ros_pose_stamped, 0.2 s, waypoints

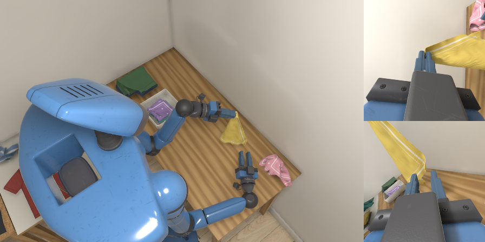R 548 -144 1007, 59 80 4, 76 -55 -34, 28. L 546 -28 1230, 78 -52 -34, -28 19 -94, 2. Base. Camera -26 -515 2378, 28 44 -85, 80 -60 -5
right_pose: {position: {x: 0.5483, y: -0.1444, z: 1.0072}, orientation: {x: -0.664, y: -0.201, z: -0.577, w: 0.430}}
right_gripper: {position: 0.0277}
left_pose: {position: {x: 0.5458, y: -0.0280, z: 1.2301}, orientation: {x: -0.385, y: 0.723, z: -0.505, w: 0.272}}
left_gripper: {position: 0.0021}
base: {forward: 0.0000, left: 0.0000, turn_left: 0.000}

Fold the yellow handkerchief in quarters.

right_pose: {position: {x: 0.5667, y: -0.1252, z: 1.0095}, orientation: {x: -0.664, y: -0.238, z: -0.551, w: 0.446}}
left_pose: {position: {x: 0.5463, y: -0.0276, z: 1.2304}, orientation: {x: -0.390, y: 0.722, z: -0.502, w: 0.273}}
left_gripper: {position: 0.0049}
base: {forward: 0.0005, left: 0.0001, turn_left: 0.000}
